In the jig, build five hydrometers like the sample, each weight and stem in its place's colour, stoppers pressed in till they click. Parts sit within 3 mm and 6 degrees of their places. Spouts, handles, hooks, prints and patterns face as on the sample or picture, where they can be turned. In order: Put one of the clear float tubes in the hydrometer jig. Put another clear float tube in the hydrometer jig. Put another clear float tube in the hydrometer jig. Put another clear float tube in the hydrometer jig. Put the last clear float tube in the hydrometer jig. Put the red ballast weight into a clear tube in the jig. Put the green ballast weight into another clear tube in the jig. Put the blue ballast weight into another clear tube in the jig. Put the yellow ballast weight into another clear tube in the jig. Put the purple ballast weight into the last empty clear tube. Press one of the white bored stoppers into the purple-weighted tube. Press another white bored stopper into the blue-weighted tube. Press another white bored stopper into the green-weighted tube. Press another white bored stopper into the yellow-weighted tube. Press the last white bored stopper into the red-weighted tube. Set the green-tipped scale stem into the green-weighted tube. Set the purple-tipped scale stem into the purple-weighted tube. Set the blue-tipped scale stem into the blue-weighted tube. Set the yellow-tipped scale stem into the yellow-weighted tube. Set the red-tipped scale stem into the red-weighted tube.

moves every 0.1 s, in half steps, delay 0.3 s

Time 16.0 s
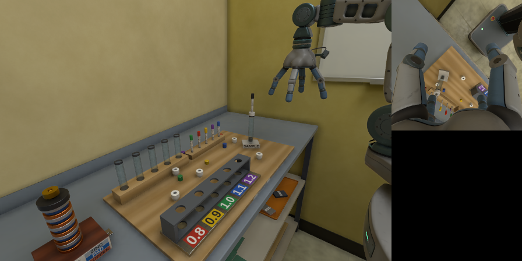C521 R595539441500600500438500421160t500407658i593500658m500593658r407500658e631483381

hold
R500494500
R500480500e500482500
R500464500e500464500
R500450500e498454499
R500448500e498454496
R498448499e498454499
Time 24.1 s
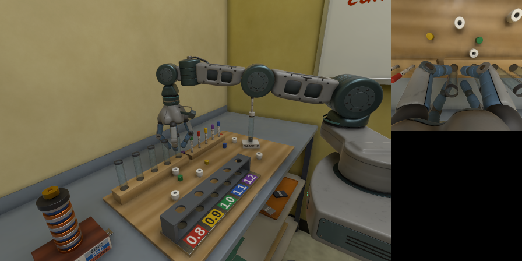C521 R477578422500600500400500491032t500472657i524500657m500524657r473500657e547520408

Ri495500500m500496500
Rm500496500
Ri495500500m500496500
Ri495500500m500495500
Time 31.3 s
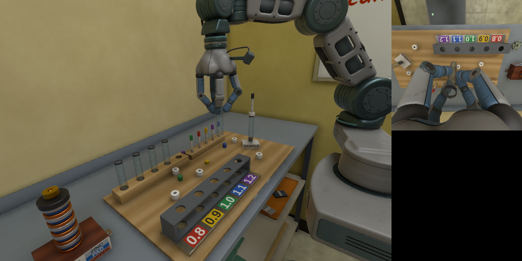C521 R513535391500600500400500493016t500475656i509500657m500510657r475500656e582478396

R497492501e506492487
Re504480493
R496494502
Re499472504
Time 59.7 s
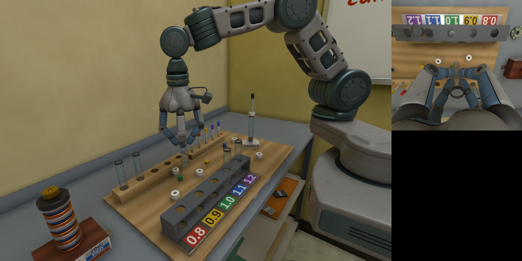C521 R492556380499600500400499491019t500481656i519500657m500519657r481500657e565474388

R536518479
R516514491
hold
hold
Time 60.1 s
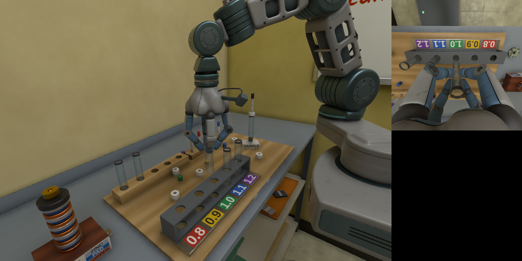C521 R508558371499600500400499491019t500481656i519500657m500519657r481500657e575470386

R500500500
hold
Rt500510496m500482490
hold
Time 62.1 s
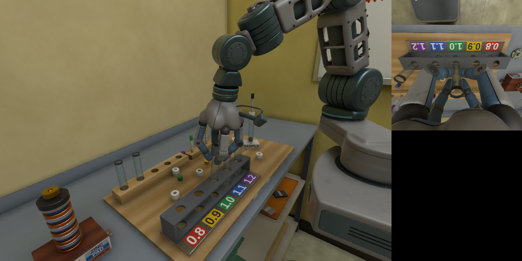C521 R511564369487599508401488491019t500481657i519500657m500519657r481500657e581468383

R495510504496500495500
R495510504495500497500
R495510504493500496500e492512502
R498510503494500494500
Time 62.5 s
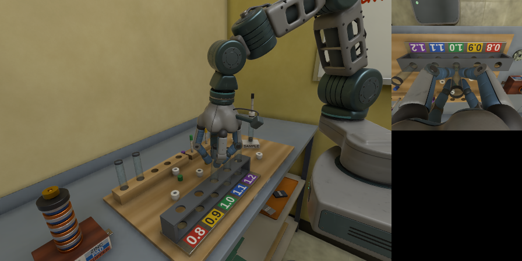C521 R510566369491599505401491491019t500481657i519500657m500519657r481500657e578469384

R498510503496500495500
R495512504496500495500
R496510502
R499510502
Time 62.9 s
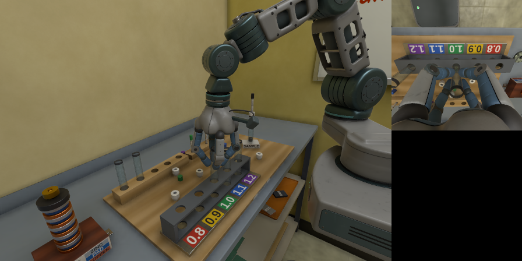C521 R510569370495600501400495492019t500481657i519500657m500519657r481500657e576472384

R500510500
R500512500
R500512500
R500512500
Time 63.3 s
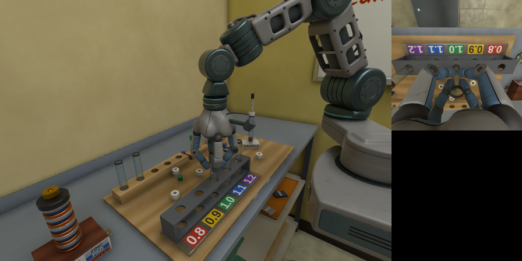C521 R509571370496600500400496491019t500481657i519500657m500519657r481500657e574473385

R500510500
R500510500
R500512500
R500512500
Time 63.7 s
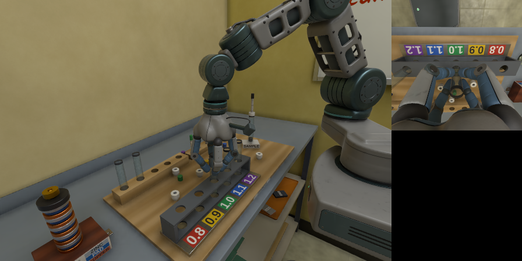C521 R509574370496600500400496491019t500481657i519500657m500519657r481500657e573473384

R500510500
R502506501
hold
R500500500
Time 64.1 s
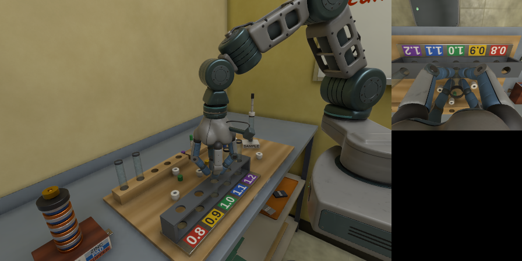C521 R509576370496600500400496491019t500481657i519500657m500519657r481500657e572474384

hold
Rt500507497i490500495m499488494r511500495
Rt500502499i498500499m500497499r503500499
Rt500498500i502500500m500502500r498500500
Rt500496500i503500500m500503500r496500500
Rt500496500i503500500m500503500r496500500
hold
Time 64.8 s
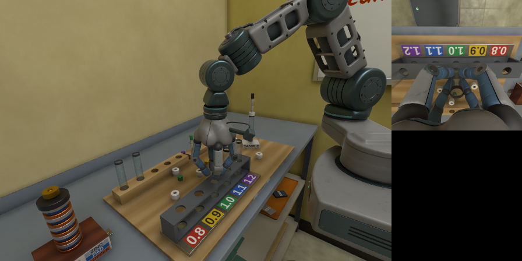C521 R509576370496600500400496491022t500479657i520500657m500521657r479500657e572474384

Rt500498500i503500500m500503500r499500500
Rr499500500
Rt500499500m500502500
hold
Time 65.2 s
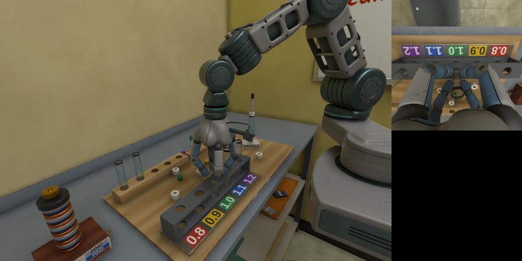C521 R509576370496600500400496491029t500475657i524500657m500524657r476500657e572474384

Ri501500500
hold
Rr499500500
R500498500499500497500t500499500i502500500m500501500r498500500
R500490500499500494500
R500478500500500493500m500501500
R500464500m500501500
R498454499
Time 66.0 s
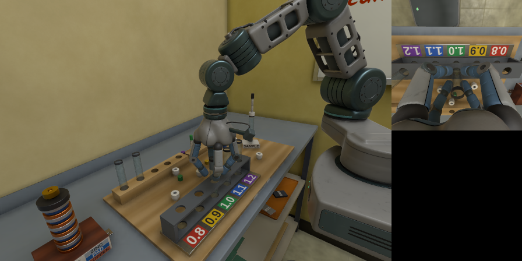C521 R509576370497600500400497491032t500474657i526500657m500525657r474500657e572474385

R500444500
R488436504
R455438513
R421450524
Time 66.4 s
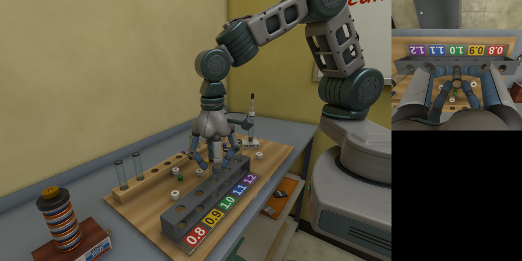C521 R509568370500600500400500491033t500474657i527500657m500526657r473500657e574471385

R401466529
R392478531e410538504
R389488531500500500500
R388500533
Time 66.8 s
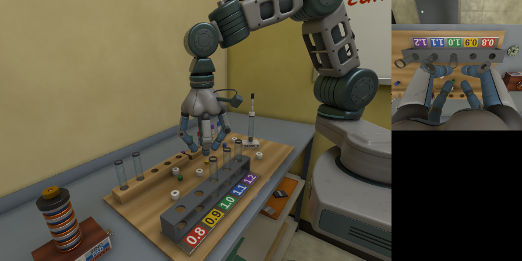C521 R495555375500600500400500491033t500474657i527500657m500526657r473500657e565473387

R388510533
R389518531
R392526531
R402528528
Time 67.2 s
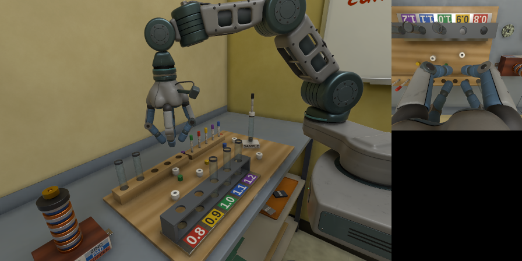C521 R475553381501600499400501491033t500474657i527500657m500526657r473500657e543483388

R425522522
R452514514
R477508506
hold
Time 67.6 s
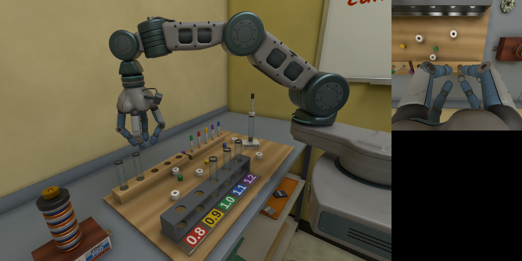C521 R454558387501600499400501491033t500474657i527500657m500526657r473500657e524493387

hold
hold
hold
hold
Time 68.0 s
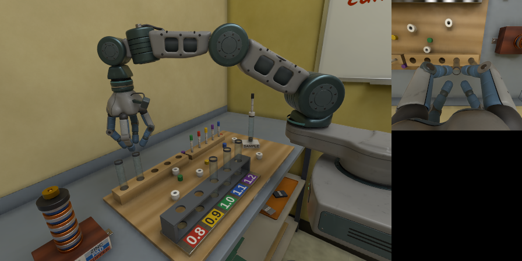C521 R449559388500600500400500491033t500474657i527500657m500526657r473500657e521495387

hold
R500522500
R500542500
R502556501
R502560501
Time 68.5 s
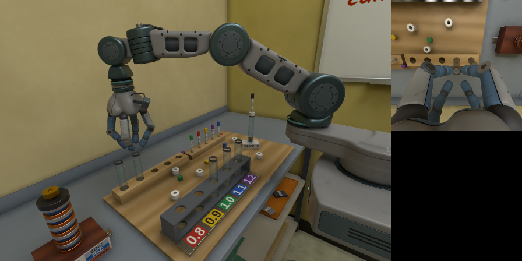C521 R449560389500600500400500491033t500474657i527500657m500526657r473500657e521496387

R500558500
R500552500t500502500i497500500m500498500r503500500
R500536500t500503499i496500499m500495498r504500499
R500522500t500502500i498500500m500498500r502500500
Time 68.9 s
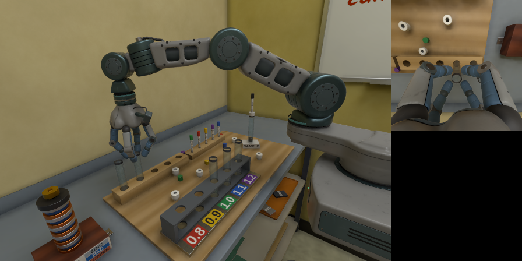C521 R449573389500600500400500491033t500474657i527500657m500526657r473500657e521499387

R500510500t500503499i496500498m500494498r505500498
Rt500499501i501500501m500501501r499500501
Rt500503499i495500498m500495498r505500498
Rt500499501i503500501m500502501r498500501
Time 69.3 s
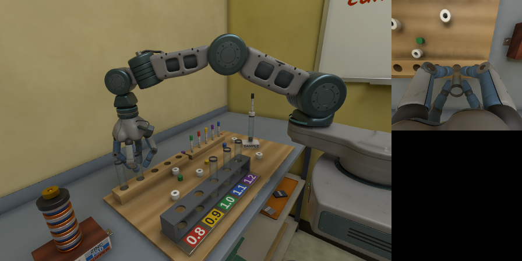C521 R449579389500600500400500491028t500476657i524500657m500524657r476500657e520501387

Ri501500501
hold
R500498500
R500494500
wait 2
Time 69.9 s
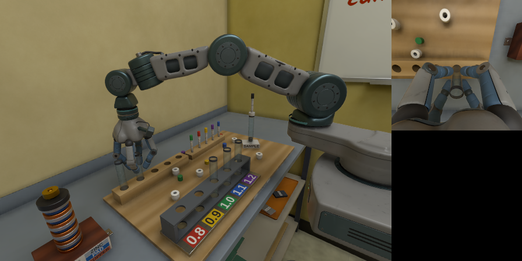C521 R449579389500600500400500491028t500476658i524500657m500523657r476500657e520501387

hold
Rt500505500i495500500m500496500r504500500
hold
Rt500505500i495500500m500496500
Rt500503500i495500500m500498500r504500500
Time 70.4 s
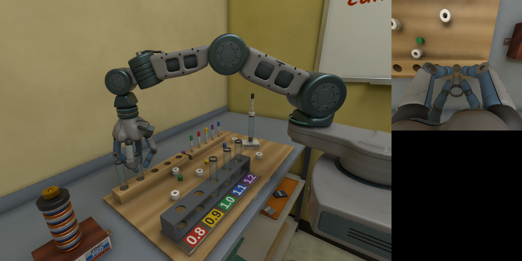C521 R449578389500600500400500491028t500476658i524500657m500523657r476500657e520501387

Rt500501499i499500500m500499500r501500500
Rt500506497i493500496m500492496r507500497
Rt500510495i486500492m500485493r513500493
Rt500513494i482500490m500481490r518500491
R500494500t500512494r517500491
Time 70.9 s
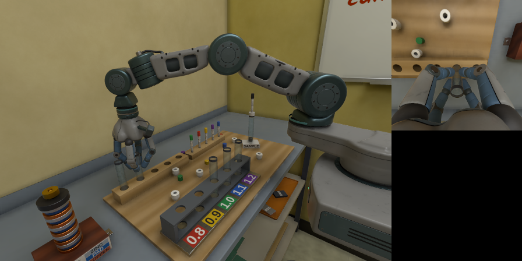C521 R449578389500600500400500491021t500481658i520500658m500521658r480500658e520501387

R500480500
R500460500
R502438501e504488501
R511428495e516476498
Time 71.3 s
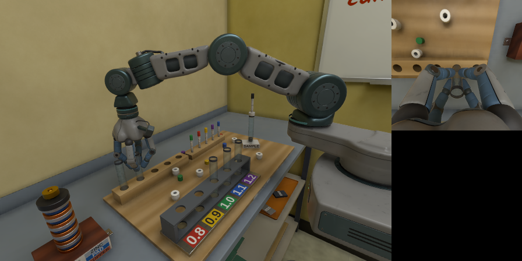C521 R449577389500600500400500491018t500482657i518500657m500519657r481500657e520500387

R541442475e539460495
R572462454
R587470446
R589474444
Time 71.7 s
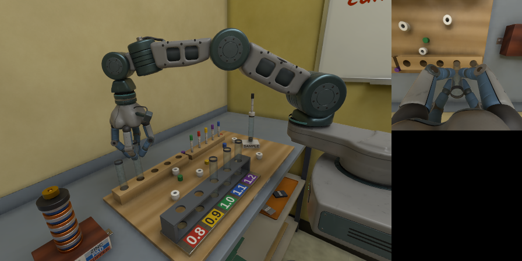C521 R452564386500600500400500491018t500482657i518500657m500519657r481500657e525494387

R587478443
R589482444
R591486443
R590490442
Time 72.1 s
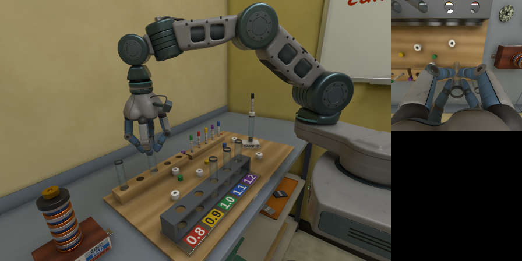C521 R471558374499600500400499492018t500482657i518500657m500519657r481500657e542483384

R587498443
R577506451
R557516466e538494494
R532518481
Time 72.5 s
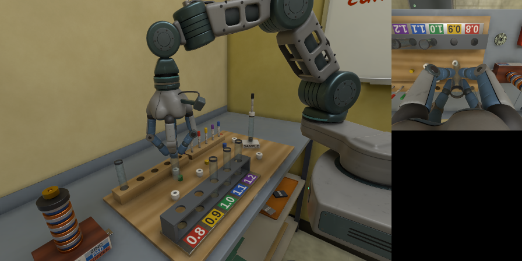C521 R487556364499600500400499492018t500482657i518500657m500519657r481500657e558475382

R513512492
hold
hold
hold
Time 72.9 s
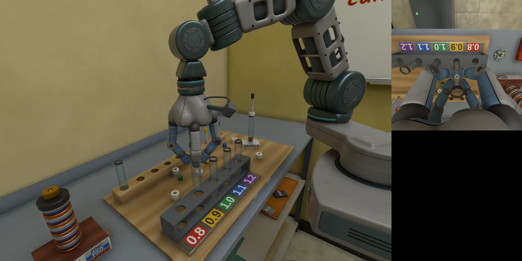C521 R498559357500600500400500492018t500482657i518500657m500519657r481500657e563474381

hold
hold
hold
hold
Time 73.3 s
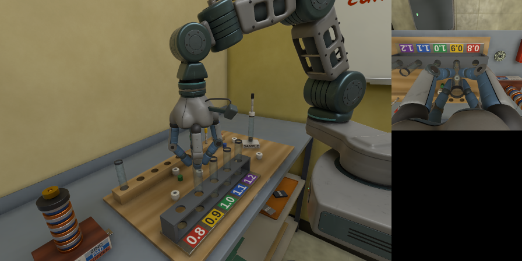C521 R498559357500600500400500491018t500482657i518500657m500519657r481500657e563474381

hold
R501502498502500501500
R505504496504500505500
R509504494506500509500
R509506494509500511500
R509506494509500511500
R509508494509500511500
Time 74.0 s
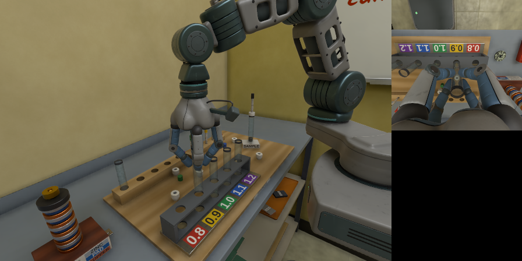C521 R499560356497600502400497491018t500482657i518500657m500519657r481500657e565473380

R506508499
R502510501
R500512500
R501510498
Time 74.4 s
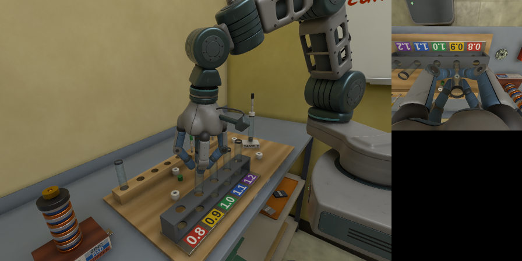C521 R500562356490599508401490491018t500482657i518500657m500519657r481500657e568472378

R501510498
R499512502498500499500
R495512504498500496500
R495510504496500495500t500510495i484501492r517501491
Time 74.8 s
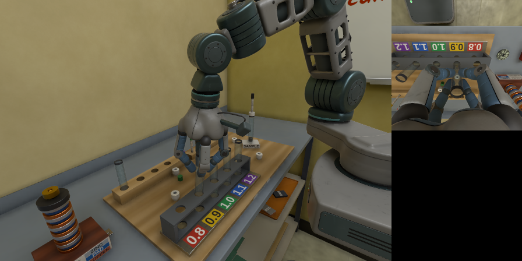C521 R500564356490599508401490491018t500482657i518500657m500519657r481500657e568472377

R495510504494500494500
R497510505
R497510505496500495500
R496510502494500494500
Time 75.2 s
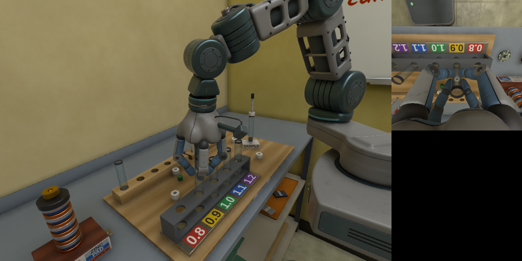C521 R499566356493600506401493491018t500482657i518500657m500519657r481500657e565474378

R495510504494500494500
R495510504495500497500
R498510503495500497500
R499510502
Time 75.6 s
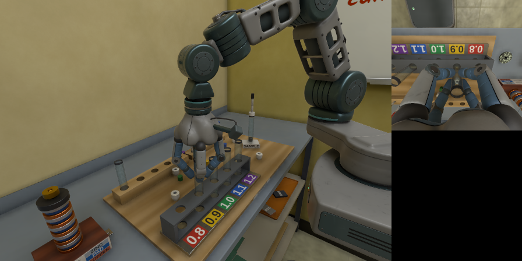C521 R498568357497600502400497491018t500482657i518500657m500519657r481500657e563475379

R499512502
R500512500
R500512500
R502512501
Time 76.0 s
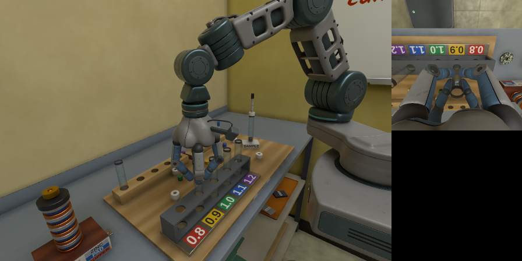C521 R498571357498600500400498492018t500482657i518500657m500519657r481500657e561476380

R501510498
R501510498
R500512500
R499512502
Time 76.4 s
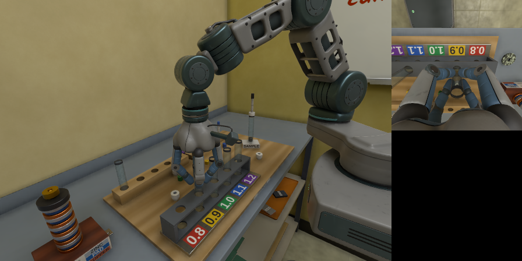C521 R498573357498600500400499492018t500482657i518500657m500519657r481500657e560477379

R500510500
R500506500
hold
hold
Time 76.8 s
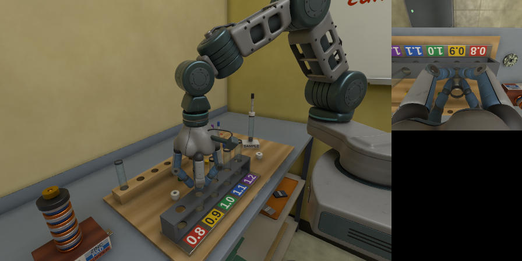C521 R498576357498600500400498492018t500482657i518500657m500519657r481500657e559477379

Rt500506497i491501496m500490495r509501495
Rt500501500i499500500m500499500r501500500
Rt500498500i502500500m500502500r498500500
Rt500496500i504500500m500504500r496500500
Rt500496499i504500499m500504499r496500499
Rt500497500m500503500r497500500
Rt500497500i503500500
Rr499500501
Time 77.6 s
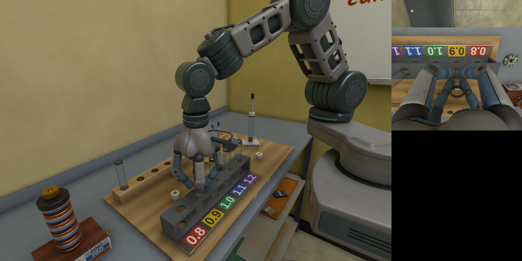C521 R498576357498600500400498492025t500478657i522500657m500523657r477500657e559477379

Rr499500501
Rt500499500m500501500
Rr499500500
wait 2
R500492500501500498500t500499500i502500500m500501500r499500500
R500480500499500497500
R500468500
R500456500
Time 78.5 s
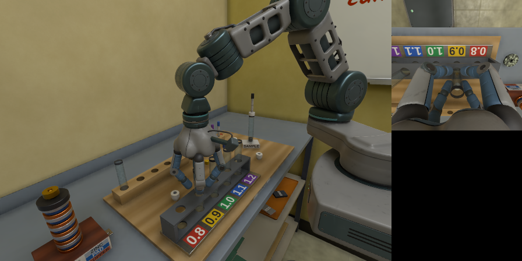C521 R498576357499600500400499492031t500475657i525500657m500525657r475500657e559477379

R500444500
R494436501
R469436510e488500504
R438444521e462512503
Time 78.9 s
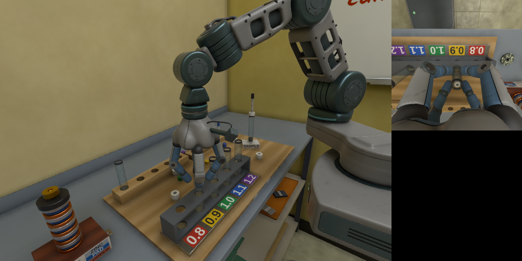C521 R498568357499600500400499491033t500474657i526500657m500526657r474500657e562475380

R411470532e430526501
R394496535e412538498
R390512537e403544497
R392516535e401550496
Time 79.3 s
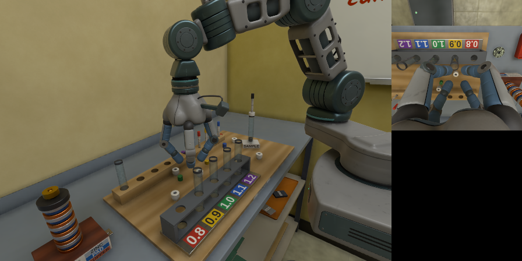C521 R489555360499600500400499491033t500474657i526500657m500526657r474500657e555476381

R392516535
R390516537
R392516535
R395516533
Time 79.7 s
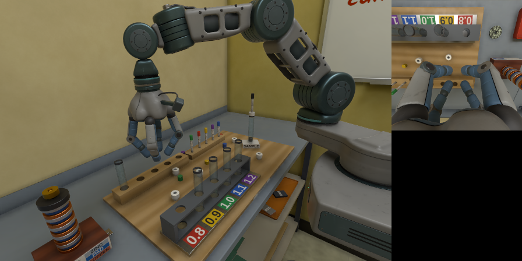C521 R467557368501600500400501491033t500474657i526500657m500526657r474500657e534487381

R418514524
R444510518
R472504510
hold
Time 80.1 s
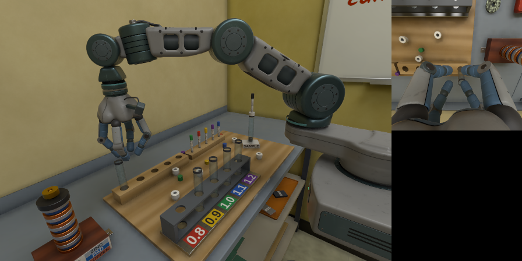C521 R445560376501600500400501491033t500474657i526500657m500526657r474500657e515498379

R498500499
R500498500500500500500
R500500500
hold
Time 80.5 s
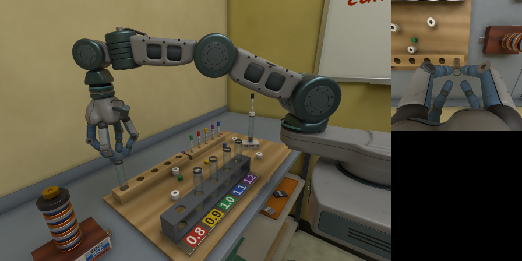C521 R439561377500600500400500491033t500474657i526500657m500526657r474500657e512500378

hold
hold
R500516500
R500534500
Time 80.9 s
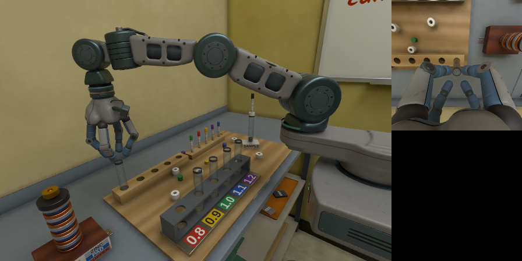C521 R439561377500600500400500491033t500474657i526500657m500526657r474500657e511501378

R500550500
R500556500
R502554501
R500546500t500502500i498500500m500498500r502500500
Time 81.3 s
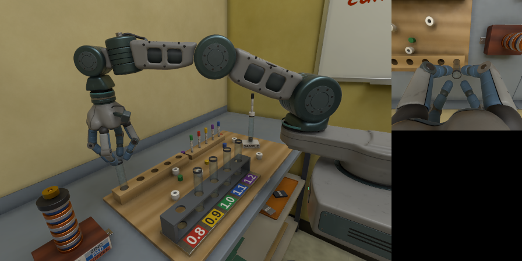C521 R439567377500600500400500491033t500474657i526500657m500526657r474500657e511502378

R500534500t500502499i496500499m500496498r505500498
R501520498t500502500i498500500m500498500r502500500
R501508498t500503499i496500498m500495498r505500498
Rt500498501i502500501m500502501r499500501
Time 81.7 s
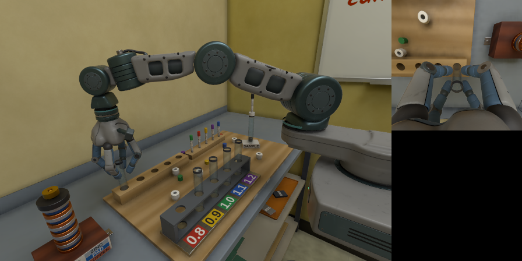C521 R439578377500600500400500492029t500476657i524500657m500524656r476500657e511505379

R499500502t500503499i494500498m500495498r506500498
Rt500498501i503500501m500503501r498500501
Rt500503499i497500499m500496499r504500499
Rt500503501i499500502m500499502r502500502
